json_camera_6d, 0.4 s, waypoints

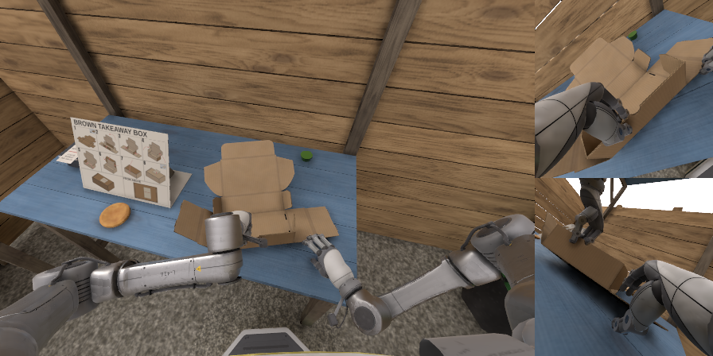R 142 245 727, -35 -1 94, -29 -95 -12, 53, tips 13 16 134, 25 86 135, 6 86 135, -12 86 131. L -71 193 696, -1 73 68, -8 68 -73, 0, tips 17 -43 133, 25 -57 135, 5 -54 135, -11 -51 131. Base. Camera 764, 0 -65 -76
{"right": {"position": [0.142, 0.245, 0.727], "rotation": [-0.890, 0.313, -0.332, -0.288, -0.950, -0.123], "gripper": 0.053, "thumb": [0.013, 0.016, 0.134], "index": [0.025, 0.086, 0.135], "middle": [0.006, 0.086, 0.135], "ring": [-0.012, 0.086, 0.131]}, "left": {"position": [-0.071, 0.193, 0.696], "rotation": [0.997, 0.062, -0.053, -0.081, 0.678, -0.731], "gripper": 0.000, "thumb": [0.017, -0.043, 0.133], "index": [0.025, -0.057, 0.135], "middle": [0.005, -0.054, 0.135], "ring": [-0.011, -0.051, 0.131]}, "base": [0.000, 0.000, 0.000]}

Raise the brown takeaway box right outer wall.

{"right": {"position": [0.142, 0.247, 0.728], "rotation": [-0.890, 0.312, -0.333, -0.288, -0.950, -0.122], "gripper": 0.054, "thumb": [0.013, 0.016, 0.134], "index": [0.025, 0.086, 0.135], "middle": [0.006, 0.086, 0.135], "ring": [-0.011, 0.086, 0.131]}, "left": {"position": [-0.071, 0.189, 0.695], "rotation": [0.997, 0.061, -0.051, -0.078, 0.662, -0.745], "gripper": 0.000, "thumb": [0.020, -0.080, 0.112], "index": [0.021, -0.036, 0.123], "middle": [0.005, -0.041, 0.128], "ring": [-0.011, -0.047, 0.129]}, "base": [0.000, 0.000, 0.000]}
